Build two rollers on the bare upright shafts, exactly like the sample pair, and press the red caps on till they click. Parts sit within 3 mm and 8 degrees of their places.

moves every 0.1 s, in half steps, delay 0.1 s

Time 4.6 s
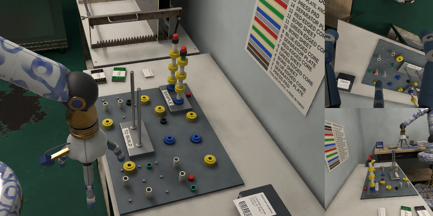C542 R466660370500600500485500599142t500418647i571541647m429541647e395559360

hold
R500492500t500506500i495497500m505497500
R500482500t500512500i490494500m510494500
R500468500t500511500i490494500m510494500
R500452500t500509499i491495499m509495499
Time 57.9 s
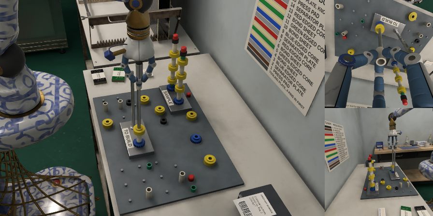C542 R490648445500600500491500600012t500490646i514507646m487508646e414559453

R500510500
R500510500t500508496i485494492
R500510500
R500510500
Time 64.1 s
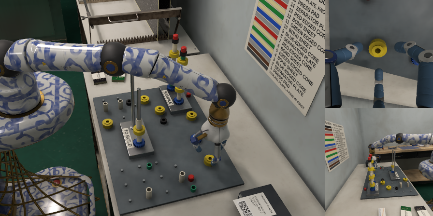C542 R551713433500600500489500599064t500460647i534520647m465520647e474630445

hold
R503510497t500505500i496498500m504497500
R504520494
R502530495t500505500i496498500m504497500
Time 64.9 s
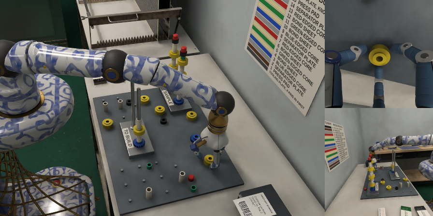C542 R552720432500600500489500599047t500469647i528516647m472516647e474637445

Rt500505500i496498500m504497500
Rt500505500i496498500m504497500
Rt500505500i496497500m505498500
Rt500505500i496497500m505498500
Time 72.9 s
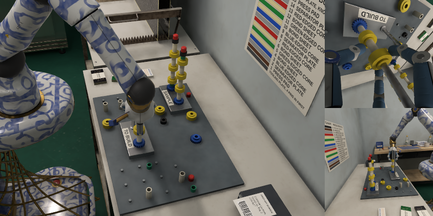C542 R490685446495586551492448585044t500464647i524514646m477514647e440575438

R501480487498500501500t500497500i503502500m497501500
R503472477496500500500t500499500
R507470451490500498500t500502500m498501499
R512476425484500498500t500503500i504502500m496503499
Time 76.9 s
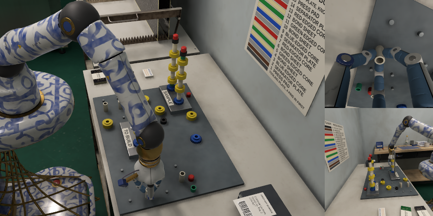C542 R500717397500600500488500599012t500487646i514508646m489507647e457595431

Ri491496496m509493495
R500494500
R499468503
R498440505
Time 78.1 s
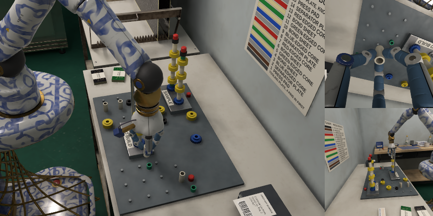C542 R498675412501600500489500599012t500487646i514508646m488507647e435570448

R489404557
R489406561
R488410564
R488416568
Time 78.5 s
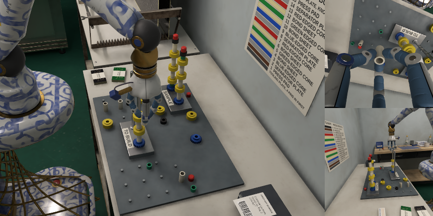C542 R495654424501600500490500599012t500487646i514508646m488507647e423563453

R486428573501502502500
R485444576
R486476569
R489506557
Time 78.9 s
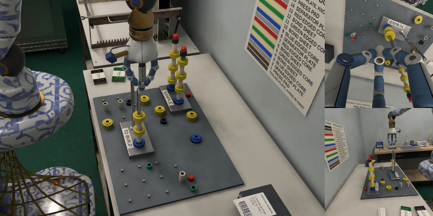C542 R492640440500600499490501600012t500487646i514508646m488507647e414559457

R495524535t500509495i490495495m511492493
R498530516t500508497i492496497m509493495
R500520504
Ri492495496
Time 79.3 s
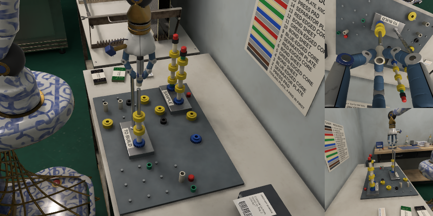C542 R491645446499600499491500600012t500487647i514508646m488507647e414560458

Rt500508496
hold
hold
R499504498
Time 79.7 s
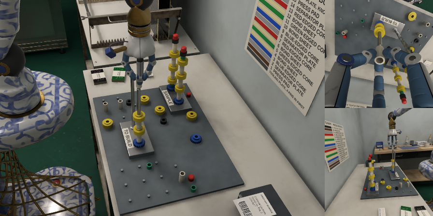C542 R491645446500600500490500600012t500487647i514508646m488507647e414560458

R501508497
R502510499
R500510500
R500510500
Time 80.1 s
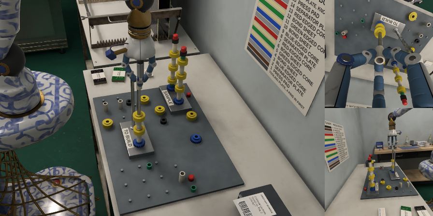C542 R491647446499600500490500600012t500487647i514508646m488507647e415560458

R500510500
R500510500
R499510498
R499510498
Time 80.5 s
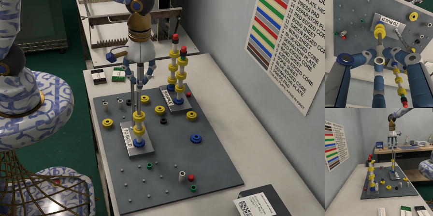C542 R491650446499600500490500600012t500487647i514508646m488507647e416560458

R500510500
hold
hold
hold
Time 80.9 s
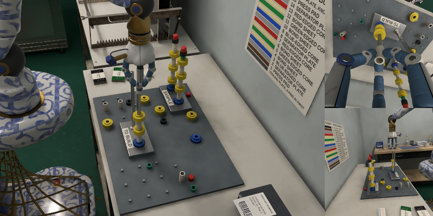C542 R491651446499600500490500600012t500487647i514508646m488507647e416560458

R502510499
R500522500
R500536500
R502548499
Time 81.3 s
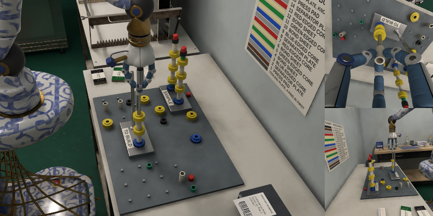C542 R491654446499600500490500600012t500487646i514508646m488507647e418561458

R502558499
R502566499i490494495m510493494
R501560497
R499546498
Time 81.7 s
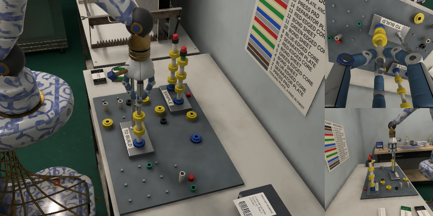C542 R491667446499600500491500600012t500487646i515508646m489507647e424563458

R500528500t500508496i489494494m510492494
R502516499t500509495i488493493m511491493
Rt500507496i491495495m508492495
Rt500508496i489494495m510492494
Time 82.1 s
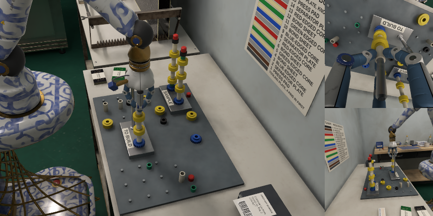C542 R491673446499600500490500600012t500488646i515508646m489507647e426564458

R500500500t500509496i488493494m511491493
Rt500510495i486492493m512490492
Rt500508497i490494495m509493495
R502500499t500503499i497498499m503498499
R502502499t500499500i501500500m500501500
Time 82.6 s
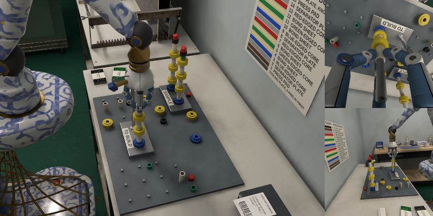C542 R491673446500600500490500600012t500487646i515508646m489507647e426564458

Ri501501500m499501500
Rt500498499i501501499m498500499
R500494500t500498500i501501500m497500500
R500486500t500494500i505503500m494503500
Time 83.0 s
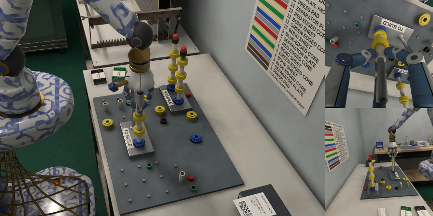C542 R491673446500600500490500600017t500485646i517510646m487509647e426564458

R500476500t500488500i510506500m489506500
R503470503t500484500i513508500m486508500
R513470510500498500500t500482500i515509500m484508500
R524476520500494500500t500487500m488506500
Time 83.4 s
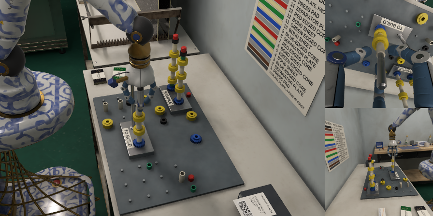C542 R491668446500600500490500600044t500471646i528516647m475515647e424563458

R542488538500488500500t500492500i505503500
R558500554500482500500
R564520568500474500500e553528527
R557538578502470499500e555534533
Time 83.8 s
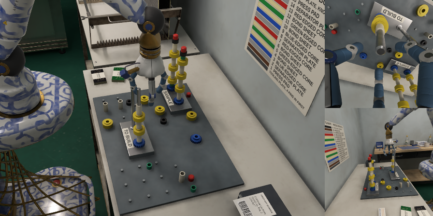C542 R502666456499600500480500598063t500460646i535520647m466520647e432567462

R540556583501466497500e547532530
R520568583501464497500
R503576579501462497500
R496580578500462500500
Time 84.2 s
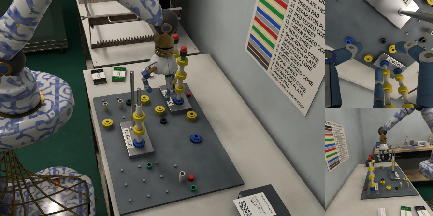C542 R509679473500600500455500589064t500460646i535520647m466520647e441574468

R495580574500464500500
R496582573502468499500
R498586562502472499500
R500588550501476497500
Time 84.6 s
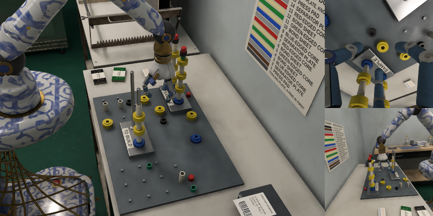C542 R508697490499600500433500575064t500460646i535520647m466520647e450583475

R499576529501484497500
R498556512500492500500
R501530502
hold
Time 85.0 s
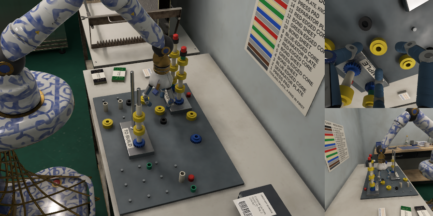C542 R508712495499600500426500567064t500460646i535520647m466520647e456591478

R497498499501500497500
hold
hold
R504510498t500502500i498499500m503498500
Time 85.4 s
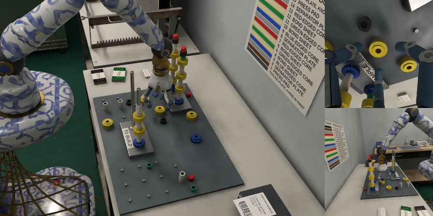C542 R508712495500600500426500567064t500460646i535520647m466520647e455590478

R504520498t500504500i496497500m505497500
R502528499t500504500i496497500
R500532500t500504500i496497500m505497500e511522511
R500526500t500504500i496498500m505497500
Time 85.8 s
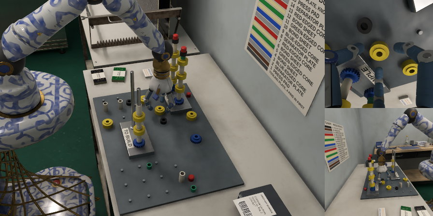C542 R508717495500600500426500567055t500464646i532518647m470517647e458594479

R499518498t500504500i495498500m505497500
R499508498t500504500i496498500m505497500
Rt500504500i496498500m505497500
R500500500t500504500i496497500m505497500
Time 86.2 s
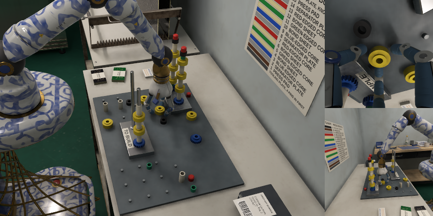C542 R508721495500600500426500567043t500469646i527515647m476514647e459595479

Rt500504500i496498500m505497500
Rt500504500i496498500m505497500
Rt500504501i499500500m501500500
Rt500501500i497498499m504498498
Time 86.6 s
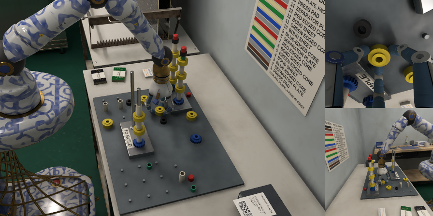C542 R508721495500600500426500567036t500473647i524514647m480511648e459595479

Rt500505498i491495497m510495496
Rt500509496i486492494m515492493
Rt500510495i485492493m515491492
R500494500t500510496m515492493
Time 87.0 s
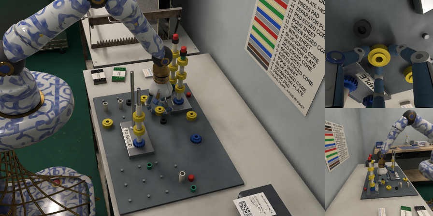C542 R508721495500600500426500567033t500474646i523512647m481511647e459595479

R499470498
R498442494t500509497i486494494
R496414484501508502500
R495400474501516502500
